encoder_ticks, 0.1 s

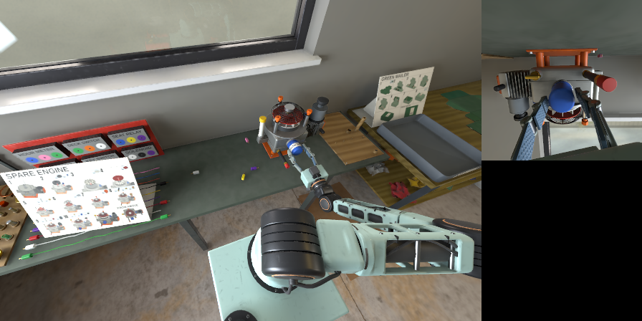R joints 112 90 37 113 -97 -49 -28, 421 -334 893, 100 -4 1, 5 97 -25, 65. Torso joints 409. Base. Camera -9 110 1538, 57 -20 -79, -33 -94 0
3325,3072,2474,3331,944,1485,1734,65,409,0,0,2048

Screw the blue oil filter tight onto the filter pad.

3324,3067,2474,3335,949,1486,1686,25,408,0,0,2048
